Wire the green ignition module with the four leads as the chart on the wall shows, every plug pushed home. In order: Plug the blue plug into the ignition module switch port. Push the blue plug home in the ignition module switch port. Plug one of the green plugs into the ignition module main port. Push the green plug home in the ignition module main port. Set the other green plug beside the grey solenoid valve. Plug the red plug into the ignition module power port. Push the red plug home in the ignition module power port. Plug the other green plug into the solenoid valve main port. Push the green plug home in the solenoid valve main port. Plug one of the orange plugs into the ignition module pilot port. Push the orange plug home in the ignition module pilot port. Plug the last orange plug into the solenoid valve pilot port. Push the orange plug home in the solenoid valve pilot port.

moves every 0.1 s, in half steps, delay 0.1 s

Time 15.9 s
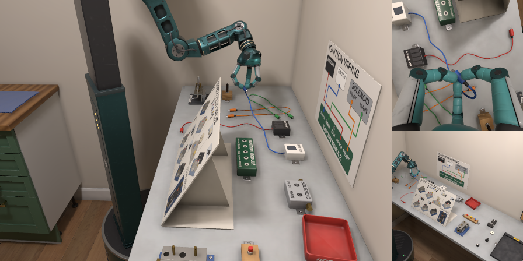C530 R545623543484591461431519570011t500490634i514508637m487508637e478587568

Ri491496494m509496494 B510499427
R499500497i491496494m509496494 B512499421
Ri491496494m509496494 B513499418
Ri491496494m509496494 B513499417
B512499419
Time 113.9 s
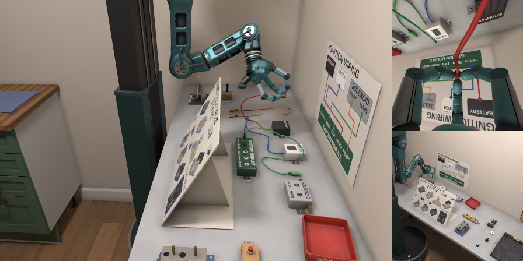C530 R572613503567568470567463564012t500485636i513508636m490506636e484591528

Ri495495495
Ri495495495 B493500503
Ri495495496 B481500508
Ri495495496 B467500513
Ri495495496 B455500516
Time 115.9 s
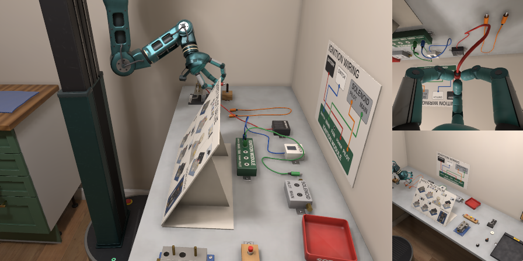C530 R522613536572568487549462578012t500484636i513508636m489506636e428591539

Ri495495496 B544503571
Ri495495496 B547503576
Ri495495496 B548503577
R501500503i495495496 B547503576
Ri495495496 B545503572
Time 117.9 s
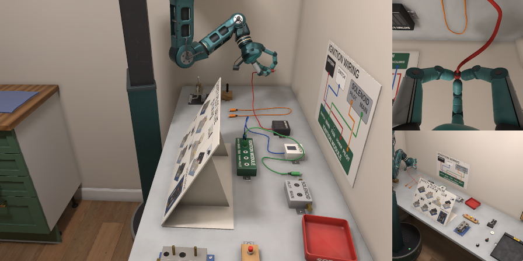C530 R577613565573568496539462584012t500484636i513508636m489506636e484591557

Ri495495496 B524499431
Ri495495496 B521499440
Ri495495496 B517499451
R497498501i495495496 B512500464
R496498503i495495496 B506500482
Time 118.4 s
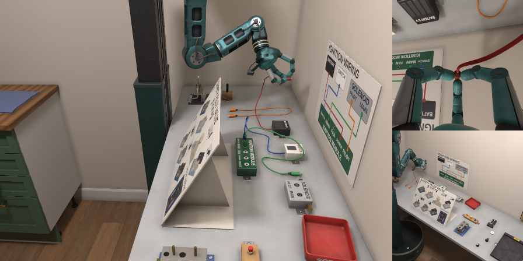C530 R587613543571568481556463574012t500484636i513508636m489506636e495591555

Ri495495496
Ri495495496
Ri495495496
Ri495495496
Ri495495496
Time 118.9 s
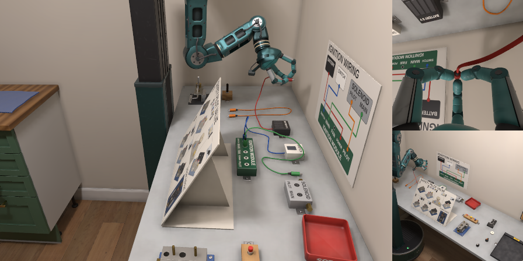C530 R587613541570568479558462573012t500484636i513508636m489506636e497591554

Ri495495496
Ri495495496
R499500502i495495496
Ri495495496
Ri495495496
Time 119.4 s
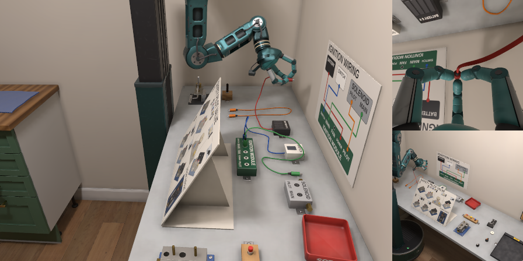C530 R588613541570568479558462573012t500484636i513508636m489506636e497591554

R500500496499500502500i495495496
R492506477493496512500i495495496
R482510454485492524500i495495496
R472512430478490536500i495494495m500500499
R465514415476490544500t500505497i494494495m501500499
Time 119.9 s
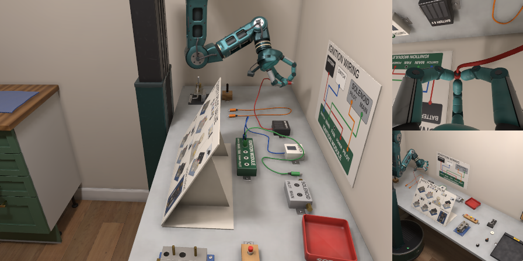C530 R585615535563574477558474577012t500484636i513508636m489506636e497591555

R458512406477492551500i494494495m502499499
R454510402479496555500t500506496i493493494m502499499
R452506401483498557500i493493494
R452504401486500559500i493493494
R455500400490502560500i494493495
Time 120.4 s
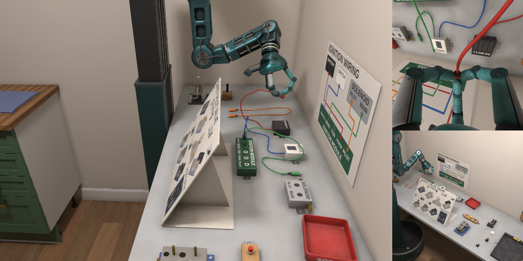C530 R572618510526590466556515582011t500485636i513508636m490506635e505591555

R456500401494504561500i494493495
R458506402501502560500i494493495m501500500
R457514404509500559500i493493494
R453526406515496556500i493493494
R450540413521494553500i494493494
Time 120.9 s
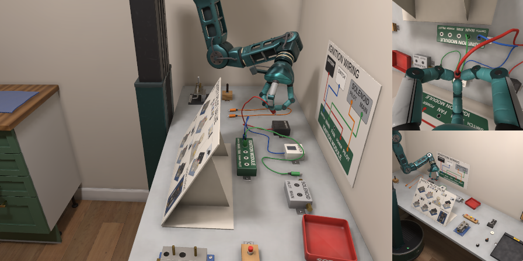C530 R560620485477592468541539582011t500485636i513508636m490506635e521589548

R447554423524492547500i494493494
R446562436525492541500i494493494
R452566455522492530500i494493494
R461564472517494519500i494493494
R472554485511496508500i494493494
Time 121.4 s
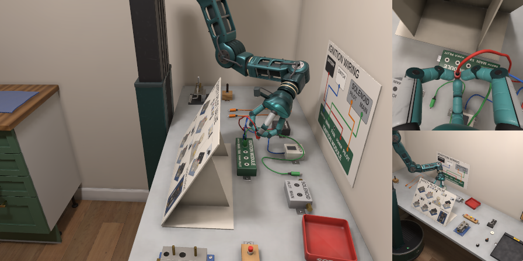C530 R545634469446583484522532592011t500485636i513508636m490506635e529585536

R482540495505498503500i494493494
R491522500i494493494m500500501
Rt500504497i496495496m499501501
R500500500500500500500i496495496
Ri495495496
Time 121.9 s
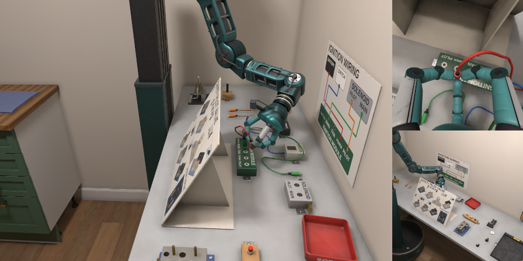C530 R542641468444582487520529594012t500485636i513508636m490506636e529584534

Ri495495495
R498500499i495494495
R490504497t500505497i495494495
R481510494i495494495
R474514493i495494495
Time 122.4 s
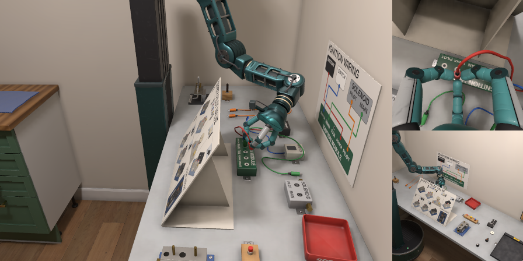C530 R541642467444582487520529594012t500484636i513508636m489506636e529584534

R474514493i495494495
R483520498i495494495
R494524499i495494495
R500522500i495494495
R501516498i495494495
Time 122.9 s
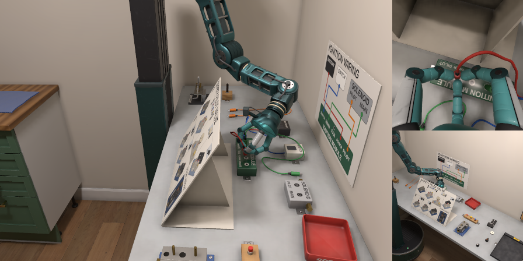C530 R537647466444582487520529594012t500484636i513508636m489506636e526585534

R500508500i495494495
R500504500500500496500i494494495
R502502501504496484500i494494495m501499500
R505500503508494473500i494494495
R507498504510492465500t500505497i493494495m505497496
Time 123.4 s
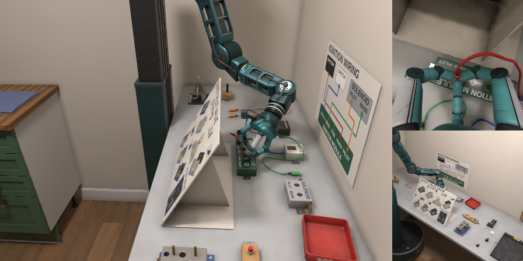C530 R537648466450586488521526594012t500485636i513508636m490506636e525585534

R506498501509492462500i493493494m505497495
R506500501511492463500t500506496i493494494
R508500502510492465500i492495495
R505500503511492463500t500506497m501499500
R502500501510494465500
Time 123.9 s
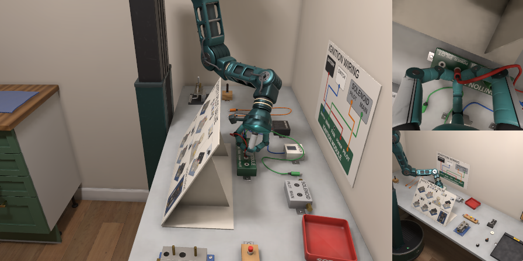C530 R539648467480598494520510597009t500485636i513508636m494503632e515589540

R502502501508496477500
R503506499
R504510500
R504510502
hold
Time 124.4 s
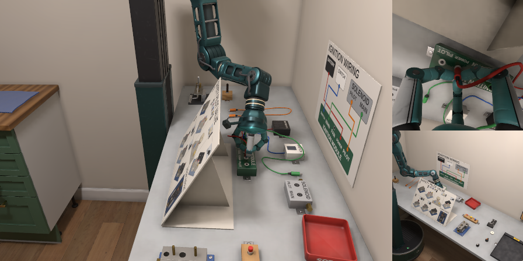C530 R540648467493600497518504598009t500485636i514508636m494504633e512589541

hold
hold
hold
R502508501t500508495i489494493m504498497
R502510501t500512492i484491488m509495493
